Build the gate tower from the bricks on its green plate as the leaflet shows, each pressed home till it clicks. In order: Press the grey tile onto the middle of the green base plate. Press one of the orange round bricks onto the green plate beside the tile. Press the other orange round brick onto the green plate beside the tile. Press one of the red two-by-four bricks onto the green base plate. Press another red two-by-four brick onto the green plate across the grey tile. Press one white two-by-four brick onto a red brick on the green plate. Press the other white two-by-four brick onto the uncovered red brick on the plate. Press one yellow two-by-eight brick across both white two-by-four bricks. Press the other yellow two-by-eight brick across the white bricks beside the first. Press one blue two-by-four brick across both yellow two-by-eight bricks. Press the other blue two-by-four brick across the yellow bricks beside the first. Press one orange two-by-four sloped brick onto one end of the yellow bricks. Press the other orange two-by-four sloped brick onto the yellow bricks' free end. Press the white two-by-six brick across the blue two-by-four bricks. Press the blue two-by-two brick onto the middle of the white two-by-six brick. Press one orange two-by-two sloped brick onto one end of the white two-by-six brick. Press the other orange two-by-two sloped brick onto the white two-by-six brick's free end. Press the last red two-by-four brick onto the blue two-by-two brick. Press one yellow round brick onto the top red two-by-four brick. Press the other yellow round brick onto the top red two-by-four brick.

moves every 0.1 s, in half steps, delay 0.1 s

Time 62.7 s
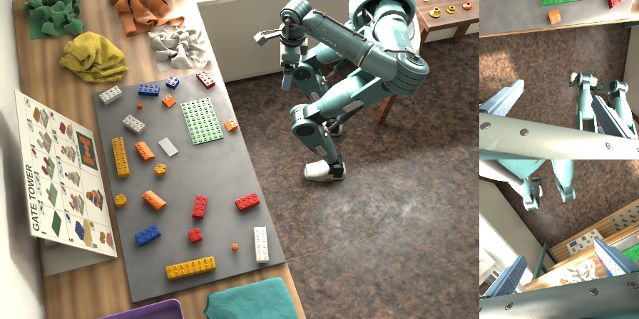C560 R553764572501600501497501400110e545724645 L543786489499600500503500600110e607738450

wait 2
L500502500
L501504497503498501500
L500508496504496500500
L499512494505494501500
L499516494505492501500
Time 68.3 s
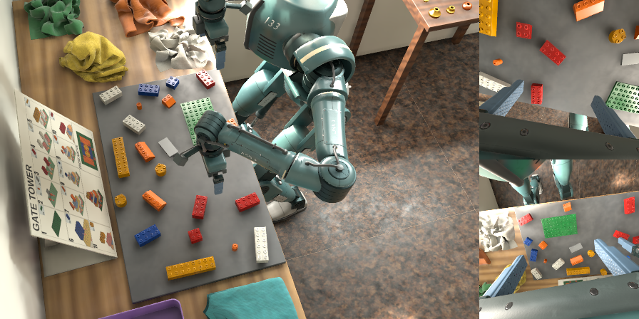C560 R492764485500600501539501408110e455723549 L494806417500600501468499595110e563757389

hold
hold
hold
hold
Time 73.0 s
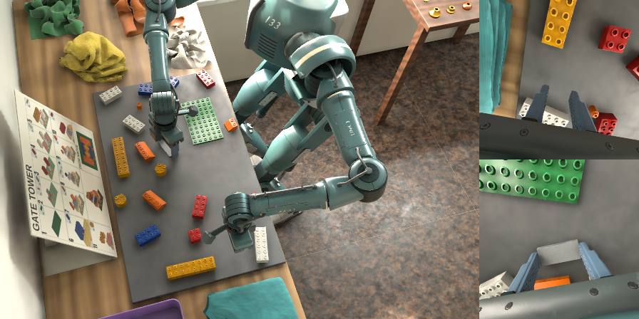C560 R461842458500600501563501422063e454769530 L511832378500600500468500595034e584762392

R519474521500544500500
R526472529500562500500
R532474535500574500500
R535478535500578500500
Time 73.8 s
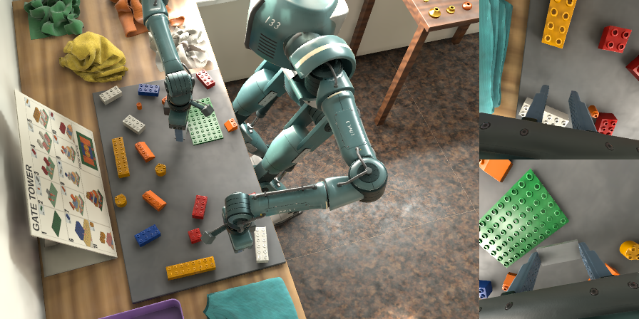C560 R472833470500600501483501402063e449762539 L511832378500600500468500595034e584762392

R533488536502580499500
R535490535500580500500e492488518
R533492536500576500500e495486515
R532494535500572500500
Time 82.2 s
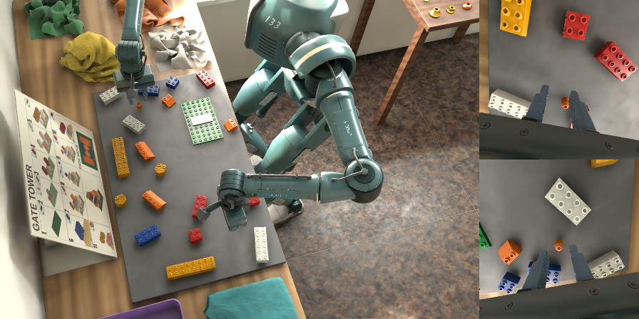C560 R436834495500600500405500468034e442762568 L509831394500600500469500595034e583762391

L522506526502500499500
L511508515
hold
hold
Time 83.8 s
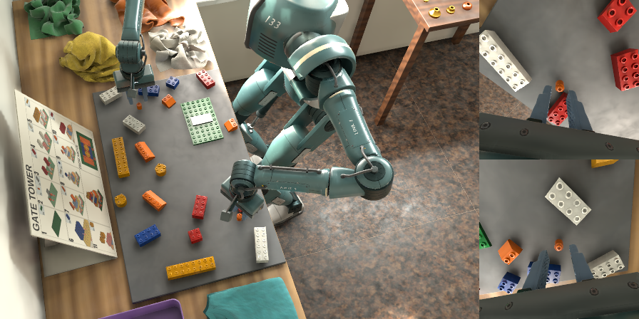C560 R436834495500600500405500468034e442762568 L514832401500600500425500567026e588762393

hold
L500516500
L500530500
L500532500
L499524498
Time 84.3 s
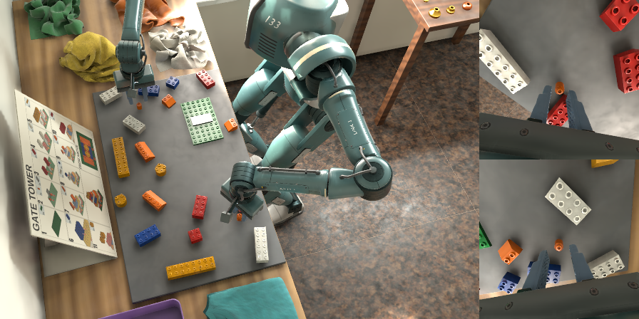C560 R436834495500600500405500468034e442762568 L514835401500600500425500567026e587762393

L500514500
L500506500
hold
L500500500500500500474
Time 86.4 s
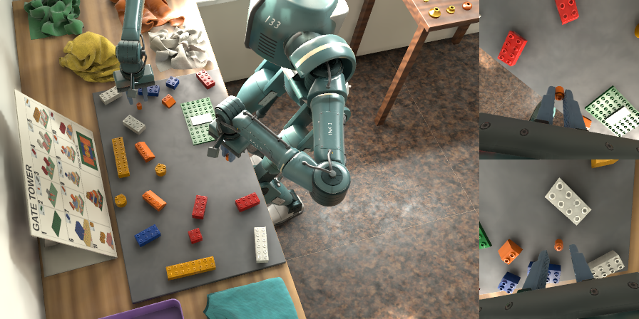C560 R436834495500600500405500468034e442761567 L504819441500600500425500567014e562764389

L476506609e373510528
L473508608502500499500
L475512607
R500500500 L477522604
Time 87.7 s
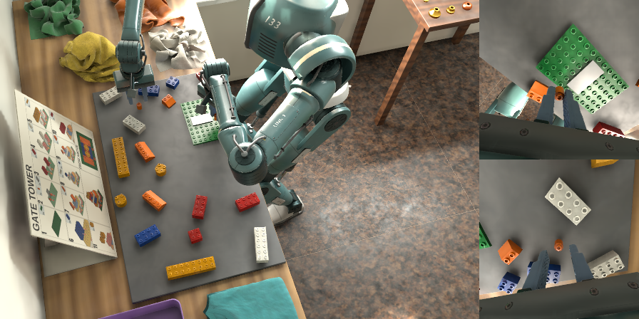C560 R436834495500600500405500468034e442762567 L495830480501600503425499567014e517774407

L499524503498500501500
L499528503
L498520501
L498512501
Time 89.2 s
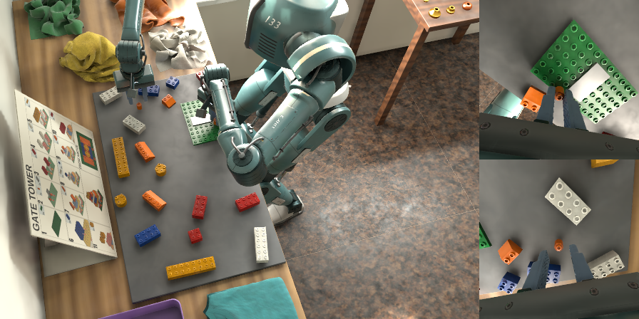C560 R436834495500600500405500468034e442762568 L495837481500600501425499567014e516778408

L500512500
hold
hold
R501522497 L500506500
R501542495499500498466 L500500500499500498511
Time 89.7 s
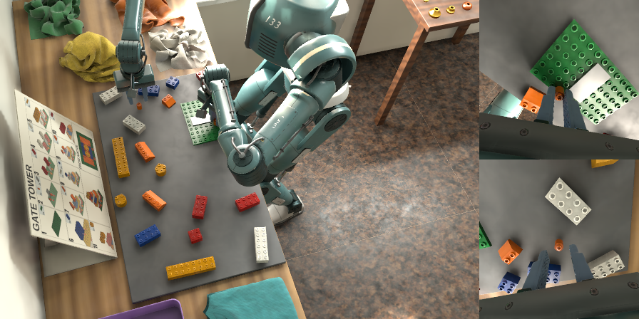C560 R436834495500600500405500468034e442762567 L495837481500600501425499567014e516778408

R500538496
R499518498500500500500 L500498500
hold
hold
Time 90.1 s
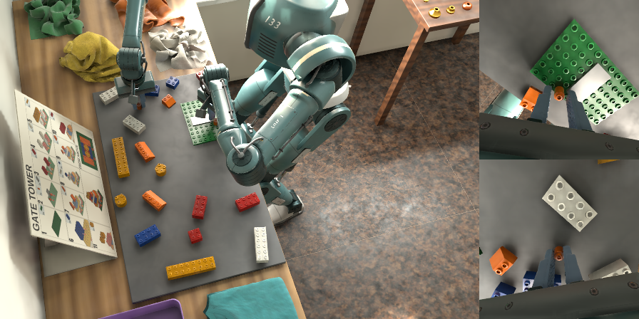C560 R436840494500600500405500468015e442765566 L495837481501600501425500567025e516778408

R500502500
hold
L500498500
L500484500e498486497
R502500499 L501464497500502500540e498472492
R504488500 L504436484500514500540
R513472499 L511422463500530500540
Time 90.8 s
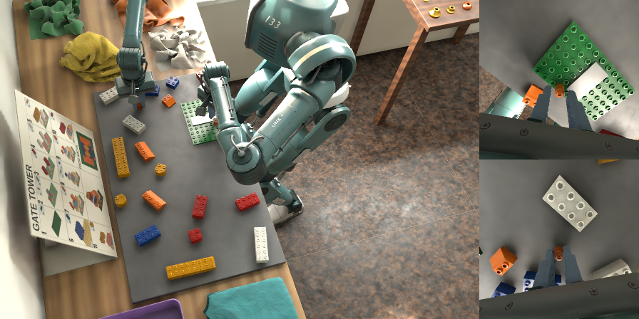C560 R436840494500600500405501468014e442765566 L495833480500600501426500567027e516776408

R537456499 L522436438502550499540
R566454498 L531462419502566499537
R586464496 L532486409500574500500
R597476496 L533498406500578500500
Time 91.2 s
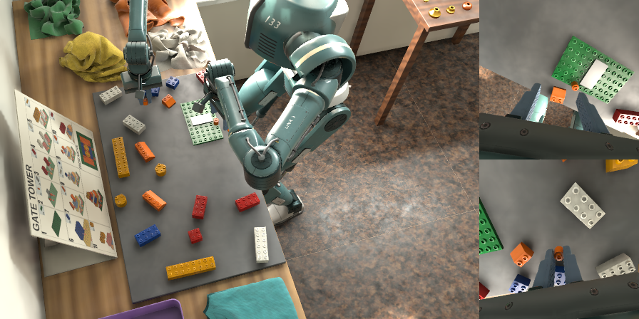C560 R443833494500600500405500468014e442761567 L499821469501600501451499587063e527767399

R604488495502500499500 L532508409500578500500
R602494496 L533514411500576500500
R604502495 L532518409500576500500
R602506496e508498454 L532520409500576500500
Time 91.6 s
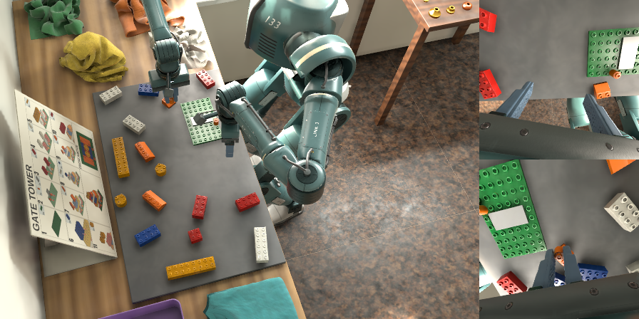C560 R464829493500600501405500468014e442759563 L506822449500600501504499600082e553765390

R600510497 L532524409500576500500
R596514497 L532526409500578500500
R578520498502500499500 L532526412500574500500
R555524498 L529526418501570502500
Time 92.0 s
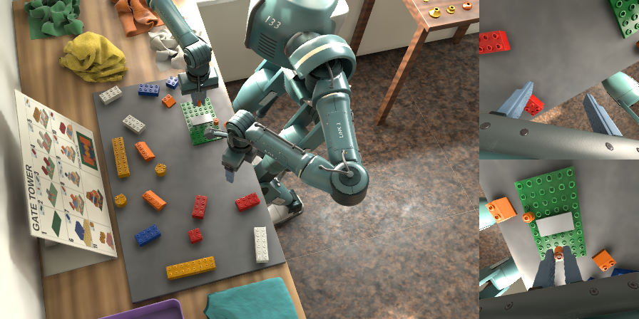C560 R485831493500600501405500468014e444760553 L513827430500600500555500583082e576764390

R530524499 L524524430501560502500
R511522498 L519518445498548501500
R500512500 L513512462498532501500
L507508477500520500500
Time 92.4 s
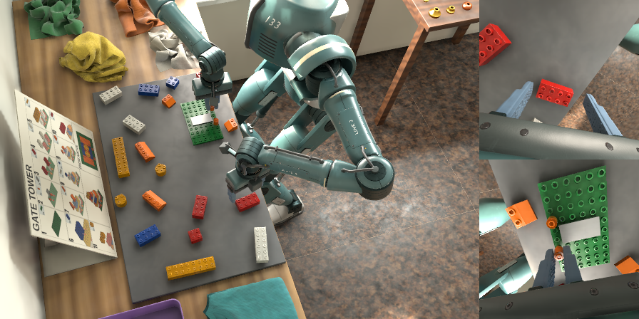C560 R493836492500600502405501468014e446763547 L518831415500600500585500553082e589762393

L504504491
hold
L500500500
hold
R500502500
hold
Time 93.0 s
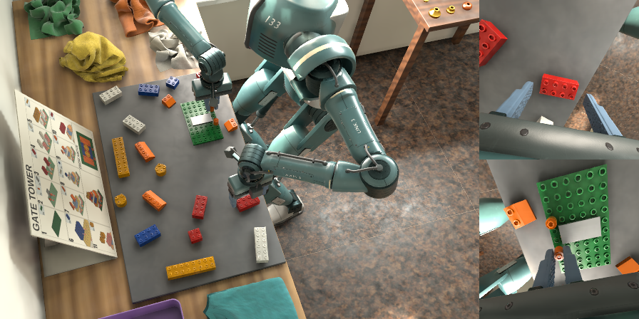C560 R493836492500600502405501468014e446764548 L520832412500600500589500545082e591761394

R500506500
R500506500
R500508500
R500510500
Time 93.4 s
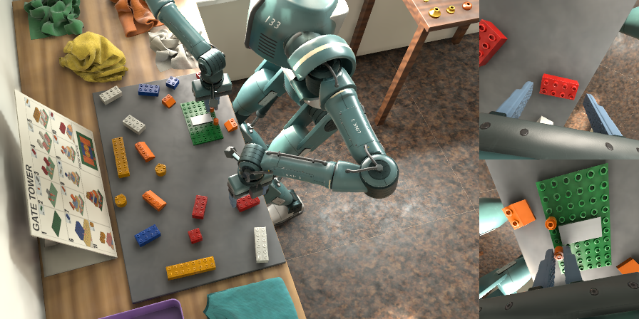C560 R493837492500600502405501468014e446764548 L520832412500600500589500545082e591761394

R500512500
R500512500
R500512500
hold
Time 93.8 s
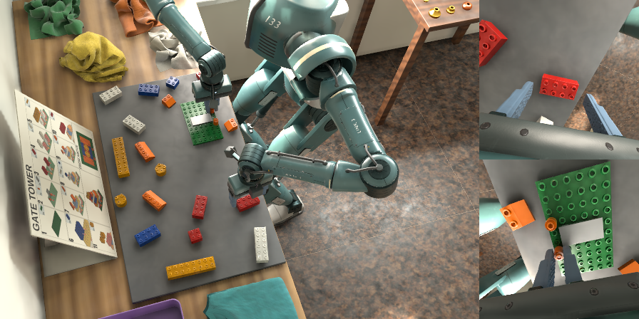C560 R493838492500600501405501468014e446765548 L520832413500600500589500545082e591761394

hold
R500506500 L499522498498502501500
R500502500500500500511 L501540497498502501460
R500500500 L502538499500500500460
L500518500500500500460
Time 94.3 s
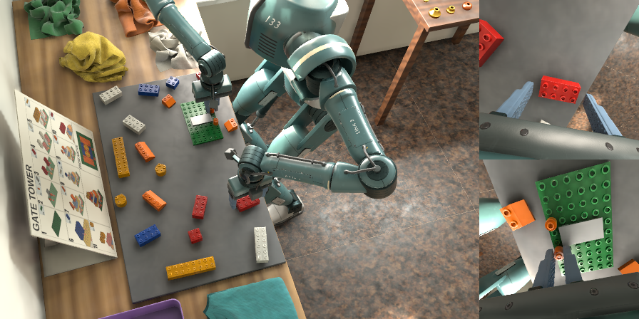C560 R493838492500600502405501468019e446765548 L520837412500600499590501544077e590762393

L500506500500500500460
L500502500500500500490
L500502500500500500490
L500502500500500500490
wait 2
R500482500500500500540 L494492513
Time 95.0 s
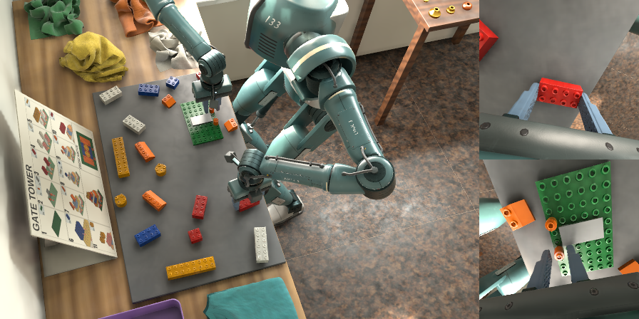C560 R493838492500600501405501468025e446765548 L519839412500600500590500545062e589762393

R496460500500500500540 L485484530
R475434505500498500540 L470476555500504500500
R452420512500498500540 L458476578500506500500e426510481
R428422519500496500533 L450480592500508500500e401510482
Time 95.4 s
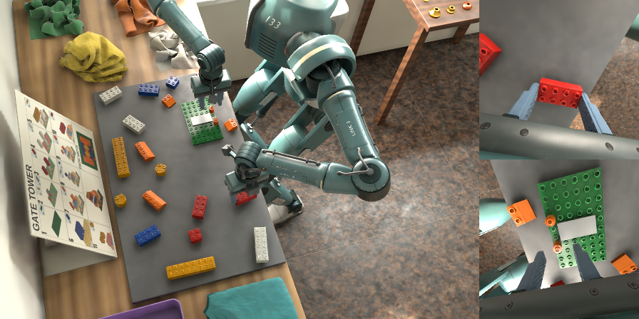C560 R491831493500600501405500467049e445761550 L516836418500600500590501544062e585763392

R414434523500496500500 L447484596500506500500
R405444523500494500500 L448490598503506501500
R400450524500494500500 L447492596503506501500
R396454524500494500500 L447492596502508499500
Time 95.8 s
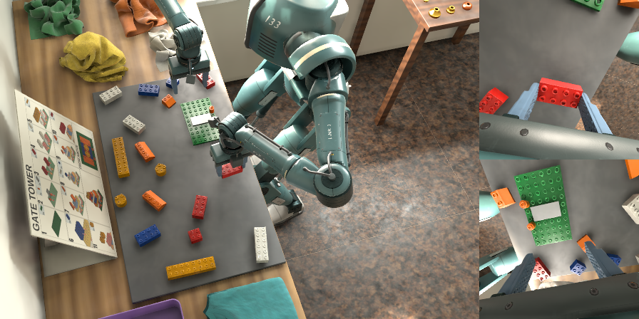C560 R474816497500600501407500464082e442752564 L506832438499600500592500540062e562766389

R394460525500494500500 L447494596500508500500
R396464524500494500500 L449496595501506502500e381508538
R394466525501494502500 L451500594501506502500
R392468526501494502500 L456504579
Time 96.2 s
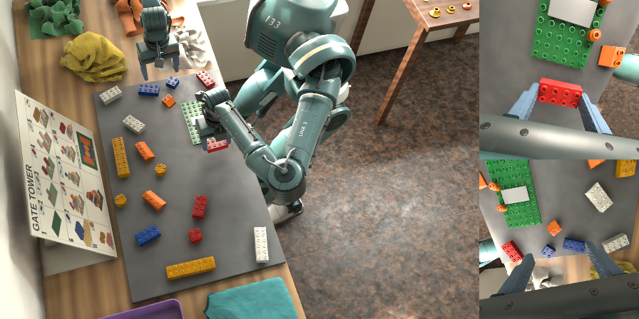C560 R452807502501600500408501460082e442750576 L495831458499600501594500535062e536770395

R392470526498494501500 L466512561502504499500
R392472526498494501500 L481518534
R392474526501492502500 L493522511501502502500
R394476525501492502500e501490495 L500514500
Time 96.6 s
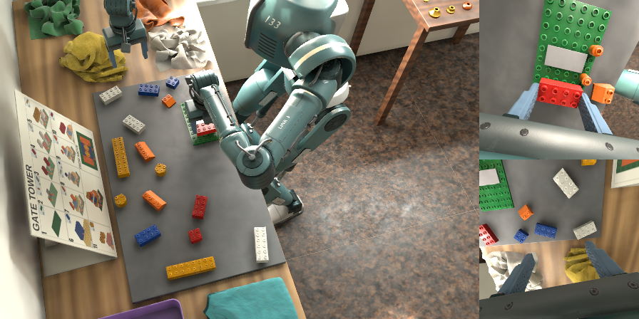C560 R429801507501600500410500457082e443749581 L488833471500600501595499532062e521773403

R396476524499494503500e500486484
R408480521499496503500 L500500500
R425486518500496500500
R447490513500496500500
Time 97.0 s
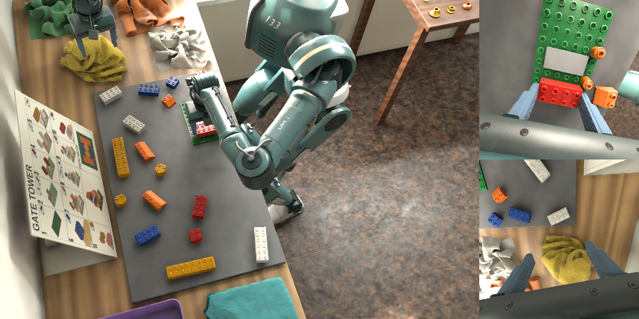C560 R408796512500600500412500453082e443747578 L487835472499600501595500532062e521774403

R467494508
R486498504
R496500500
hold
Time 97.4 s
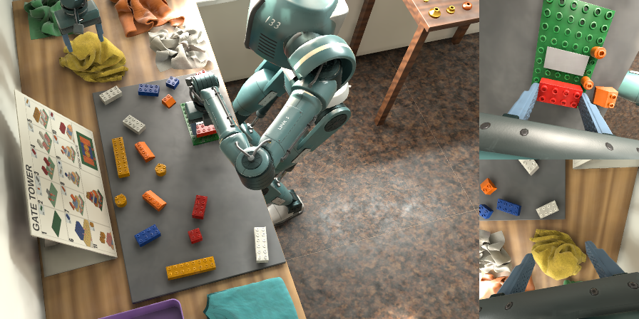C560 R400795514500600500413500451082e443747575 L487835471499600501595500532062e521774403

hold
L500502500
hold
L499506498
L499508498
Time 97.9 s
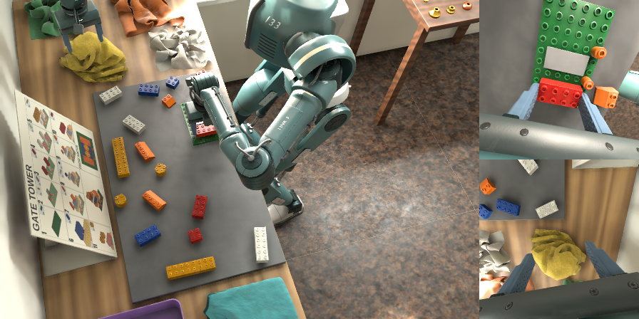C560 R400795514500600500413500451082e443747575 L487835471499600501595500532062e521774403

L500514500
L500518500
L500526500
L500534500
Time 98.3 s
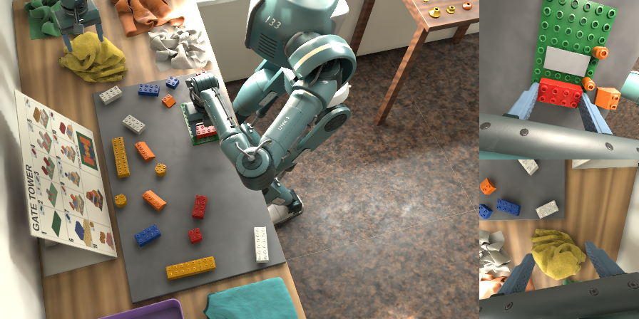C560 R400794514500600500413500451082e443747575 L487836471499600501595501532062e521774403

L500530500
hold
hold
hold
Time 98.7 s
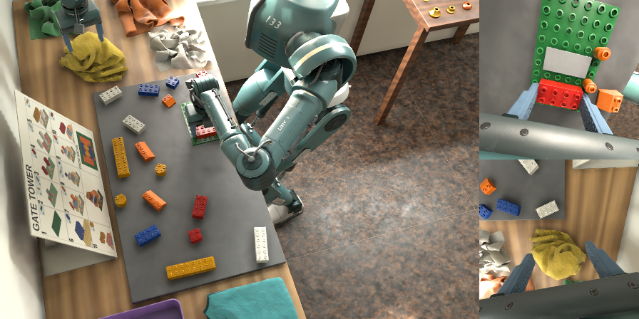C560 R400795514500600500413500451082e443747575 L487838471499600501595501532063e521775404

L500512500
L500502500501502497511
L500500500
L500500500
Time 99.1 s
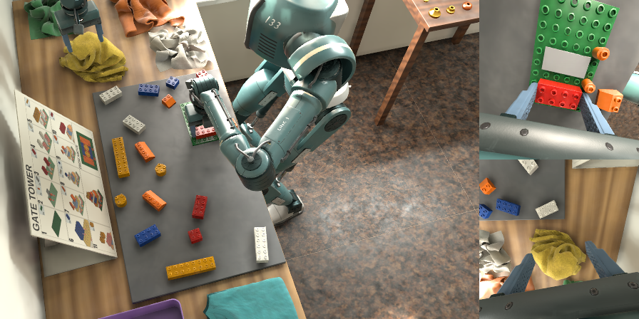C560 R400795514500600500413500451082e443747575 L487838471500600502595500531074e521775404

L503498501500500500500
L500496500
L500484500
L499466503
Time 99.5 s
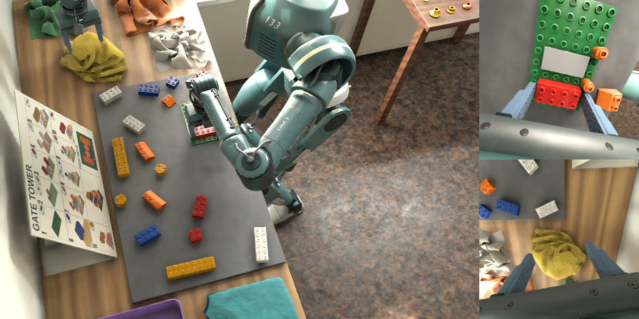C560 R400795514500600500413500451082e443747575 L487837471500600502595500531074e521775404

L500440512500498500500
L499424526500494500476
L499434554498490501500e448466538
L499458582497486499500e428480559
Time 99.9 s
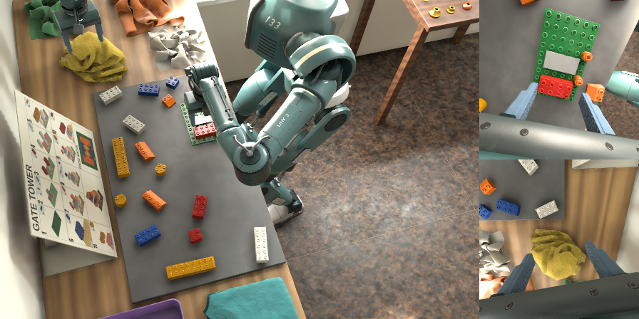C560 R400795514500600500413500451082e443747575 L487825475499600502594500534063e519770404

L500486599499482498500e419496580
L500506602500482500500
L501520601500482500500
L500526599500482500500
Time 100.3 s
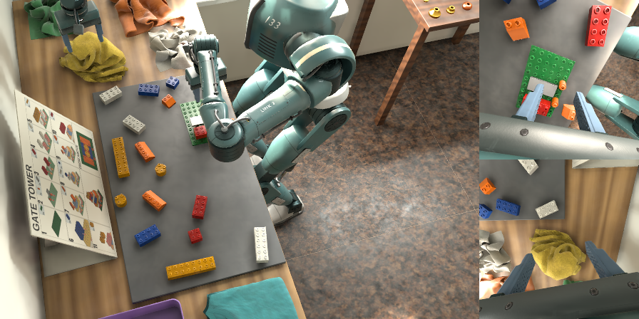C560 R400795514500600500413500451082e443747575 L487822496500600501589500545050e503768419

L500532599500482500500
L501534592498484501500
L500530579498486501500
L500526563501490502500
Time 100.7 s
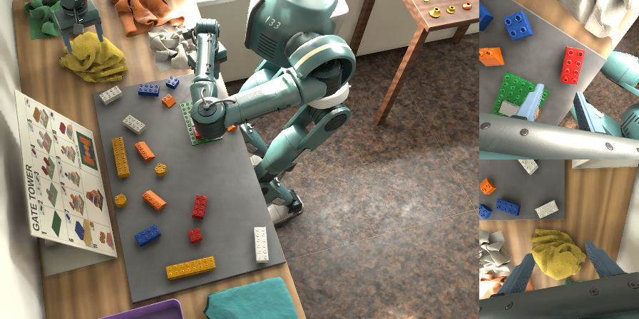C560 R400795514500600500413500451082e443747575 L488829516500600499583500556050e493773439

L499520542503492501500
L499512526
L500504512
L500502504500500500500
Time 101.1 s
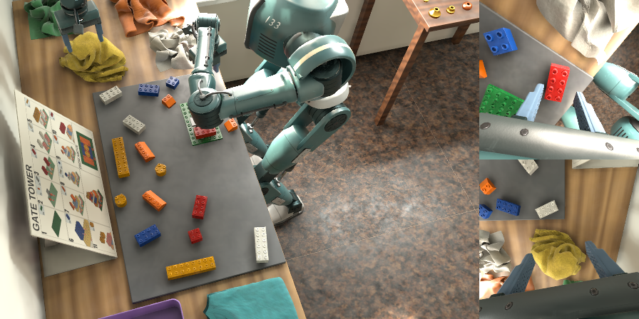C560 R400795514500600500413500451082e443747575 L487832524500600500580500560050e490777448

hold
hold
L494512497
L486522496498500501500
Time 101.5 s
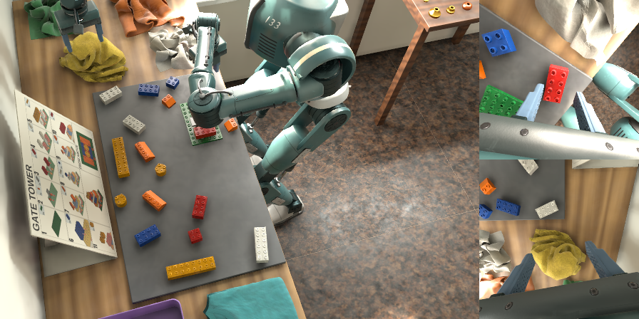C560 R400795514500600500413500451082e443747575 L487832524500600500580500560050e490777449

L489530497
L496528500
L499518498
L499506498
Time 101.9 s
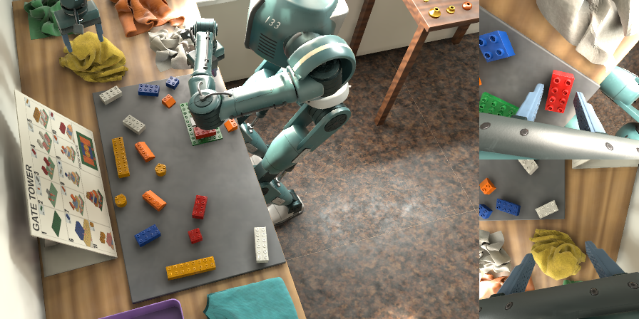C560 R400795514500600500413500451082e443747575 L486838524500600499580501560050e491779449

hold
L501500502500500500460
L501500502500500500460
L500500500500500500460
L500500500500500500460
